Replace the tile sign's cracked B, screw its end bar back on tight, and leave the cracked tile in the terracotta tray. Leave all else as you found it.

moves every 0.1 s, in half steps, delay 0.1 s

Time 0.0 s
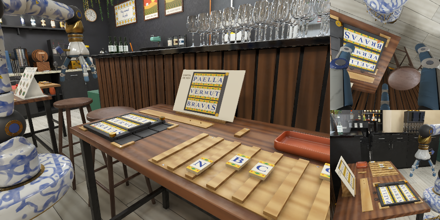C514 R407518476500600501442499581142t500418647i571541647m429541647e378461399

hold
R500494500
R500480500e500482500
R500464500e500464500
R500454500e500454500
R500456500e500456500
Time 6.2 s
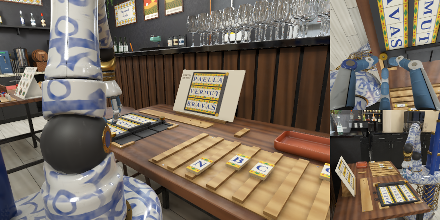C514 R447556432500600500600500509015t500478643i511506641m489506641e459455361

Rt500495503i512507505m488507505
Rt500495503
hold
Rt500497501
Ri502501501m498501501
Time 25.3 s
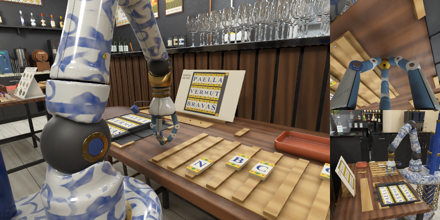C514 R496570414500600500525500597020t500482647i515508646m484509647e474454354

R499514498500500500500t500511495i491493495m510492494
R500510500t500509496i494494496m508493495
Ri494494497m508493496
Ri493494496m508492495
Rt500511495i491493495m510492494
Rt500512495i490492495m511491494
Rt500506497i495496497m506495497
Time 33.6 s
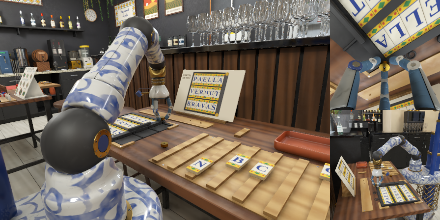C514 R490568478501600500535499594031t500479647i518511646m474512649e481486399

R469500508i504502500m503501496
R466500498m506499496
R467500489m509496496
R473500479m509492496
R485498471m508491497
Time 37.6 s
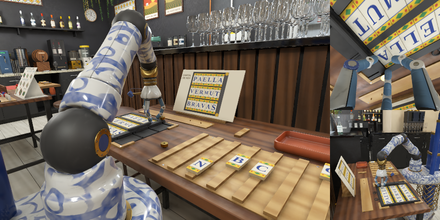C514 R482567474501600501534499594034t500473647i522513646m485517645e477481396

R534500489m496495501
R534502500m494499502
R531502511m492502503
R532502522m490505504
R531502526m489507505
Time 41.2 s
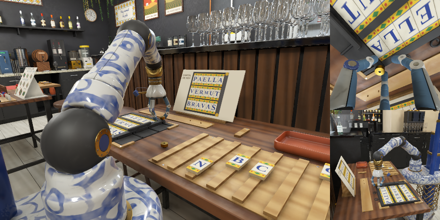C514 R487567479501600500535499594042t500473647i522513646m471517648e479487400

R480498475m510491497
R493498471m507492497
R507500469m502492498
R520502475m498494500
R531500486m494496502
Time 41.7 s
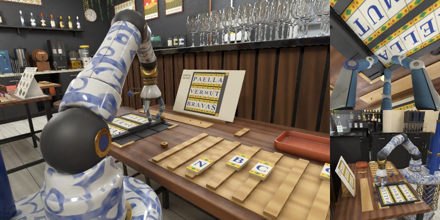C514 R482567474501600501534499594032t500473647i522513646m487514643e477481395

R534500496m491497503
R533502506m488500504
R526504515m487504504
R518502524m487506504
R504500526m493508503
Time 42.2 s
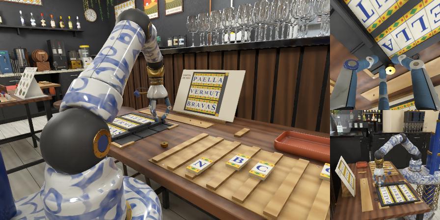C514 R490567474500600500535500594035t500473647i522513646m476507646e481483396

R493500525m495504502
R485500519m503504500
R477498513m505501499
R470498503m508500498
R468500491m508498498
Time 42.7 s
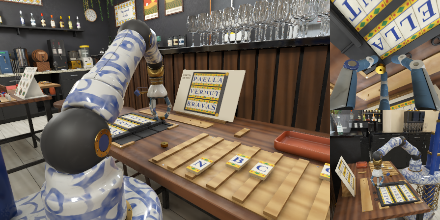C514 R487567479501600500535500594041t500473647i522513646m471516648e478487400

R471500482m510495497
R478500475m509491497
R493498471m506489497
R508500470m501490499
R520500475m497492500e518486484
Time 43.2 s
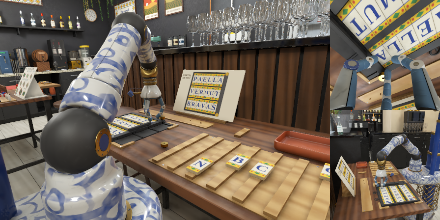C514 R482567476501600501534499594034t500473647i522513646m485516645e477482396

R531502484m494496502
R536502495m491498503
R531502507m491502503
R530502516m491506504
R533500525m491506503
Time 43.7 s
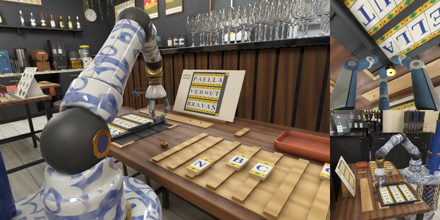C514 R488567473500600500535499594032t500473647i522513646m481504644e481481394

R525500521m495505502
R512500513m500504500
R503498503m503503499
Rm504502499
Rm502500500
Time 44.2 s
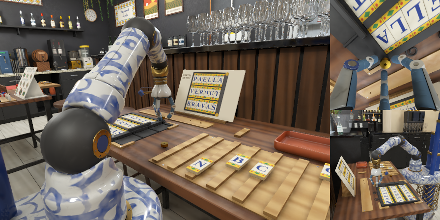C514 R493567477500600500535500594037t500473647i522513646m476513647e483486398

R493500498
R484500496
R480500502
R481498512
R480500517
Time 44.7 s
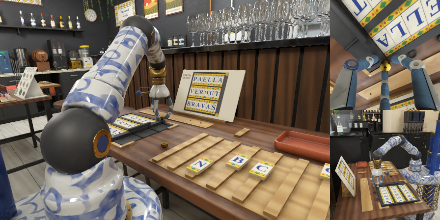C514 R491567477501600500535499594038t500473647i522513646m475513647e481485398

R473500515m504501499
R470500503m506499498
R466498492
R469498482m507494497
R480500475m507492497
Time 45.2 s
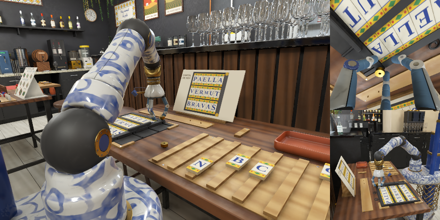C514 R485567479501600501535499594041t500473647i522513646m475521648e478486399

R495500470m504489498
R508500470m500490499
R520502477m496492501
R531502486m494496502
R532500496m493500503
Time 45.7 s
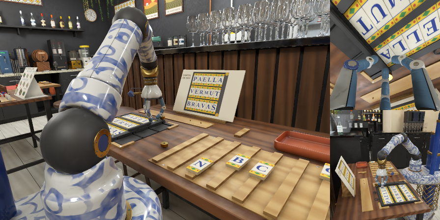C514 R484567473501600501535499594031t500473647i522513646m484509644e478480394

R533502506m492504503
R530502516m493505503
R529500525m495504502
R524500522m498505501
R512500513m501503500
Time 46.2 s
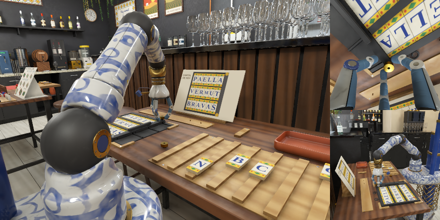C514 R492567476500600500535500594037t500473647i522513646m475510647e482485397

R503498503m502502499
hold
hold
Rt500506500i496498500m505498500
Rm504498500
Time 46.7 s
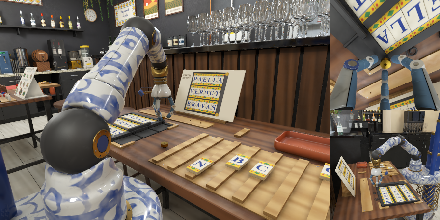C514 R493567477500600500535500594035t500475647i522513646m477513647e482485398

Rt500506500i496498500m504498500
Rt500506500i496497500m504498500
Rt500506500i496497500m504498500
Rt500501499i500499500m504498500
Rt500500499m504497500
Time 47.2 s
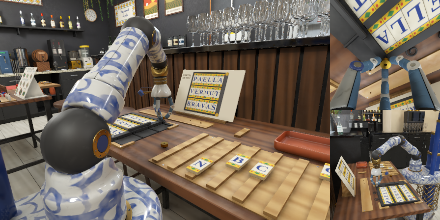C514 R493567477500600500535500594023t500482648i518510647m483510647e482485398

Ri500500499m504497500
Rt500503499i496498499m502499499
Rt500508497i491495496m506497496
Rt500510496i488494495m509495495
Rm509495495
R500498500500476500500
R500498500498434501500i489494495m509495495
R500498500498402501500t500509496i489493495m511495495
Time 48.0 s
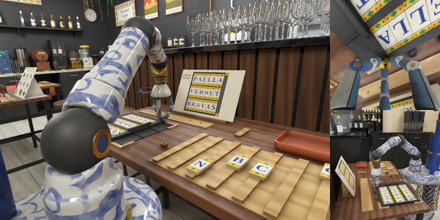C514 R493567477500600500523500597020t500483647i516511646m485507646e483485397

R500498500498392501500t500510496i489490494m513496494
R500498500500390500500t500511495i488489493m515495493
R500496500500388500500m515495493
R500496500498390501500
R499496498498390501500i488489493m515496493
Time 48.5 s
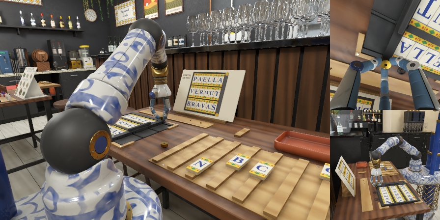C514 R493567477500600500432500573019t500483646i516511646m485507646e487487397

R499496498498390501500
R499496498498390501500
R499498498498390501500
R499498498500390500500
R501498497500390500500
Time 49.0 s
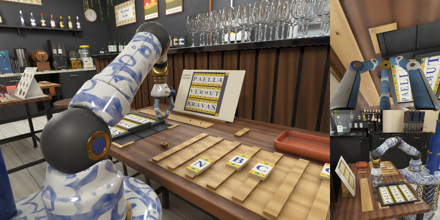C514 R493566477500600500404500473019t500483646i516510647m485508646e492489396

R501498497498390501500
R501500497498414501500
R501500497500456500500
hold
Ri488488493m515496493
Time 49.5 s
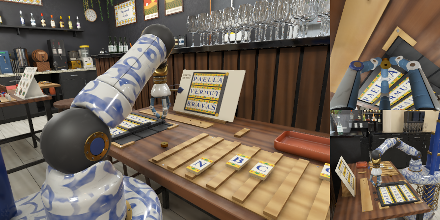C514 R493566477500600501435501424019t500483646i516510647m486508646e495491396

hold
R503490495e508502500
R505476494e503494495
R508470485499514498500e501484489
R511478474499540498500e502472479
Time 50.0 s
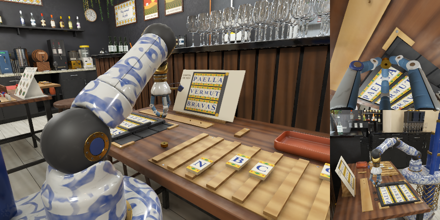C514 R494562476500600501433501426019t500483646i519509647m488509646e496489394

R514490464500564500500i485491492m512495494
R519498452501580502500
R521502445500590500500
R524504442500592500500
R523504445500592500500t500510495i484492491m511495494
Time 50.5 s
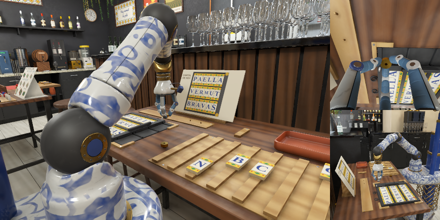C514 R498562465501600501402501479019t500483646i519509647m488509646e497480387

R522502443501592502500
R522502443501592502500
R522502443500594500500
R523504445498594501500
R521504445498592501500
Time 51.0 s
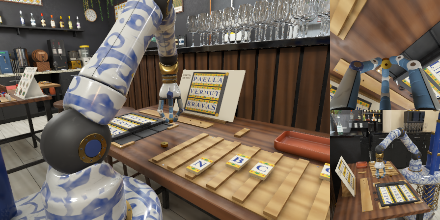C514 R504563451501600501420500559019t500484646i518510647m487509646e493470376

R522504443500590500500
R522502443500590500500
R521502447500592500500
R519504452500592500500
R516512457500578500500
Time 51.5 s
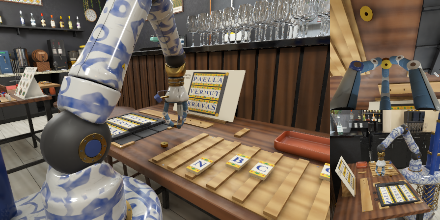C514 R510564435501600501498499600019t500484646i518510647m487509646e487462367

R514524464500554500500
R509532476498528501500
R503532489498510501500
R501528497500502500500t501509496i484492492m511494494
R500520500
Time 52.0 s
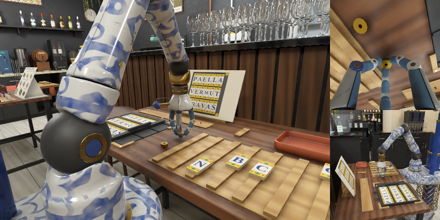C514 R512571430500600500524500597019t500484646i518510647m487509646e487462367

R500512500
hold
hold
R500500500
hold
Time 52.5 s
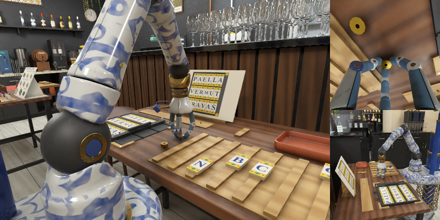C514 R512573430500600501524499597019t500484646i517510646m486508646e488462368

hold
hold
R500500500
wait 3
Rt501508497i486491493m512496494
Rt500504498i493495497m506498497
Rt500500499i500501500m500500501
Rt500499500i501501500m499500500
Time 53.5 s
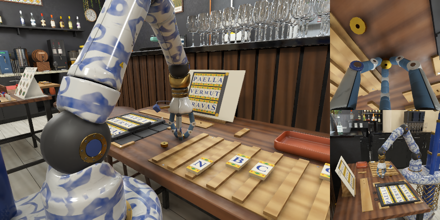C514 R512573430500600500524499597019t500483646i517510646m486508646e488462368

Rt500499500i501501500m499501500
Rt500498500i502501500m498501499
Rt500497500i503501500m497502500
Rt500493500i505502500m494504500
Ri503501500
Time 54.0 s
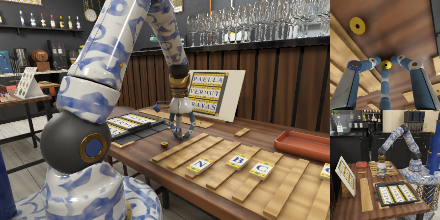C514 R512573430500600500524499597027t500479646i521512647m482510646e488462368

hold
Rm498501500
hold
hold
R500482500
R500462500
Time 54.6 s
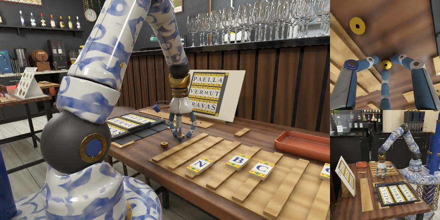C514 R512572430500600500524500597036t500474646i523513647m478513646e488462368

R496448501
R488446508500504500500
R461460524500514500500
R433480541500526500500
R416496553500532500500
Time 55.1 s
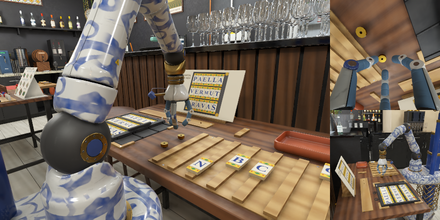C514 R506561433501600501531499595036t500474646i523513647m478513646e483459364

R414502554500534500500
R414502554501534502500
R412502554503532501500
R414504554502532499500
R421502549500530500500
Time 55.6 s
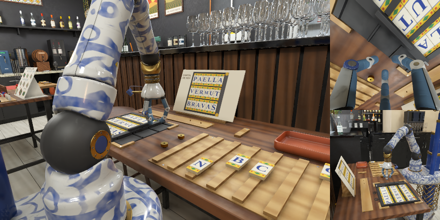C514 R484561447500600500557499582036t500474646i523513647m478513646e477462373

R437502540501524502500
R456502528503516501500
R477500513
hold
hold
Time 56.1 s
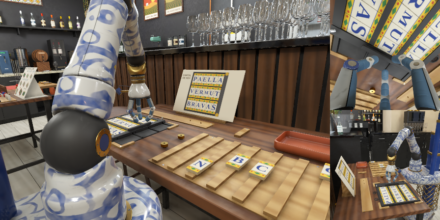C514 R471562455500600500570499572036t500474646i523513647m478513646e471465380

hold
hold
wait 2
Rt500475500i490494500m509495500
Rt500457500
Rt500465500
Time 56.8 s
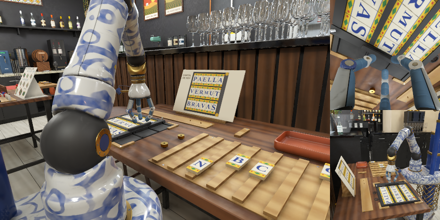C514 R471562455500600501569499572039t500460647i519511647m481511647e471465380

Rt500480500
Rt500487499
Rt500490500
hold
hold
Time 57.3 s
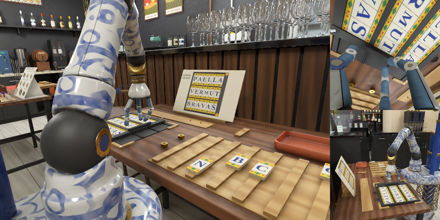C514 R472562455500600501569499572056t500423647i513507647m486508646e471465380

Rt500499500
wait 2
R500512500499502503500
R498522501497502503500
R499524503
R501518502
R500516500
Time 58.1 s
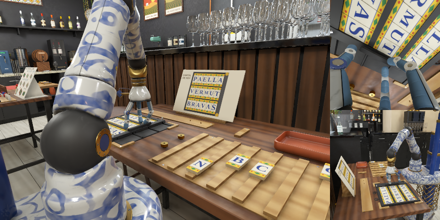C514 R471566455499600499570501571056t500423647i513507647m486508646e472467382

R500516500
hold
Rm501500501
Rt500498499i501501500
Rt500500499m502499501
Rt500508500i497499500m500500499
Rt500517500i496498500m500500499
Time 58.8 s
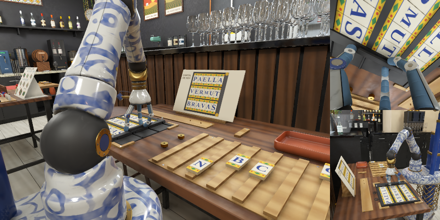C514 R471568455499600499570501571057t500422646i514508647m487508647e472468383

Rt500511501i498499500
Rt500516501i492495495m512493494
R503502501t500523502i484489489m521488488
Rt500531500i477486483m526486482
Rm525489484
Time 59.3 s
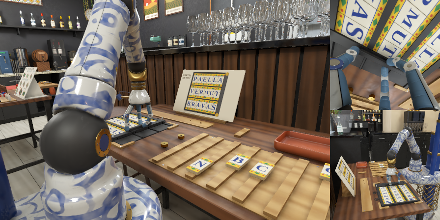C514 R471568455499600499570501571048t500430646i511506646m488505646e472468383

Ri478491485
Rt500527500m525491484
R506500505
R503500503i477492485
R501500502
R500500500i477493485m524492485
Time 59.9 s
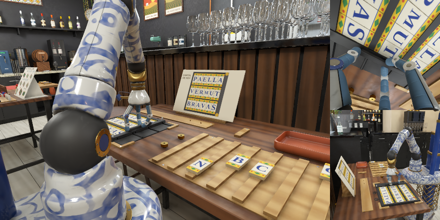C514 R470569454499600499570502571044t500433646i511504645m489505645e472467383

R499500498
R497500497
R497500497t500523501i476491485m524491485
R497500497
hold
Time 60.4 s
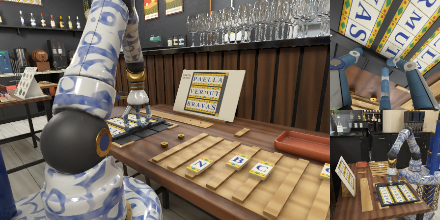C514 R470568453499600499570501571043t500437646i511507645m489507646e471467382

Rt500519500i475491484m525490484
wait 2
R497500499t500518500i475492484m525491484
R496496495502500499500
R496490495t500517500i475493485m526491484
R497486497502498499500
R497488499t500515500i474491483m527490482
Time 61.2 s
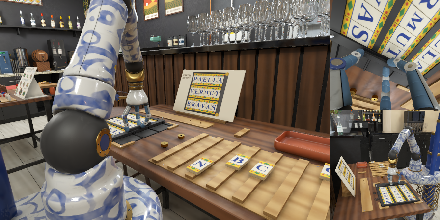C514 R469567453499600500570500571043t500441647i511510646m489510647e471465380

Rt500514500m528490482
R500494500t500513500m527490483
Ri474491483m527491483
R500494500
R499490498
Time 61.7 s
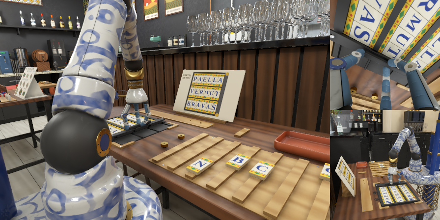C514 R469566453499600500570500572043t500441647i511510646m489510647e471465380

R499484498
R500478500t500511500i474492484m527492483
R500476500
R500474500
R500474500
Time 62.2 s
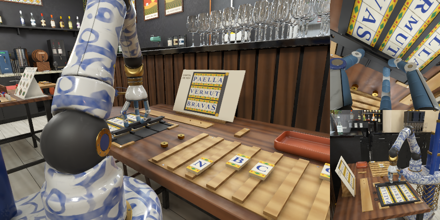C514 R468563452499600500570500572043t500441647i511511647m489511647e470464379

R500482500
hold
hold
hold
R514498483
R531500465
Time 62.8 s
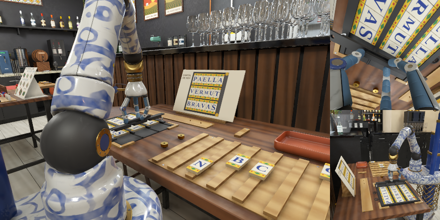C514 R468560453499600500570500572044t500441647i511511647m489511647e470463377

R547500448
R555502439
R559502434
R561502433
R559504434
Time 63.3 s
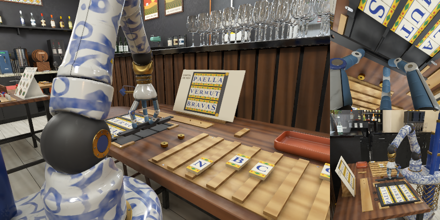C514 R480561439499600501570500572044t500441647i511511647m489511647e472458368

R554508437
R542520454
R523532474
R509530489
R503520497
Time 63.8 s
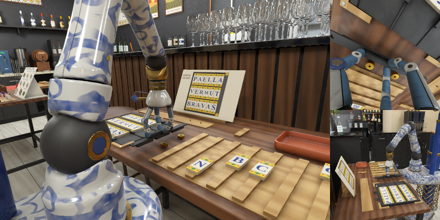C514 R492567426499600501570500572044t500441647i511511647m489511647e475456362

R500512500m527491483
R500510500
hold
R500504500
hold
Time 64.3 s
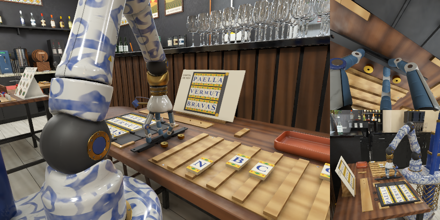C514 R493569426500600501570500572043t500441647i511511647m489511647e475457363

hold
Rt500491499i505503499m495503499
Rt500488499i505503500
Rt500486497i505503499m495503499
Rt500493499i507504500m494504500
Rt500497501i508505502m492505502
R500502500t500500502i511506503m495503502
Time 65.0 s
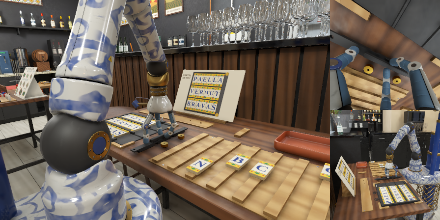C514 R493570426500600501570500572060t500428644i516514645m484514645e476457363

Rt500499501i511504502m499498501
Rt500498501i510503501m501496500
Ri510503500m502496500
Rt500498501i509504500
Rt500496500i509505500
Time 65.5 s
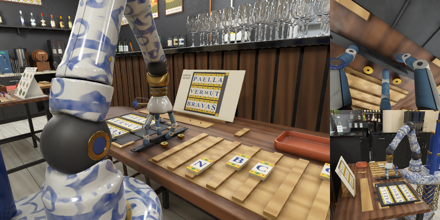C514 R493570426499600501570500572075t500425647i533520648m481513647e476457363

Rt500494499i509505500
R500498500t500494498i510506499
R497480499t500494497i507504499
R494464500t500497498
R480462502497490499500t500506501
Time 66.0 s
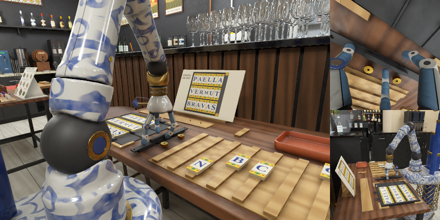C514 R492567426499600501570500572090t500417645i545528647m481512647e474456361

R466474504494480495500t500510502i501500500m499499500
R451486505492472494500
R442494503492468496500t500504501i501499500
R439500504492464496500
R437500507492464496500
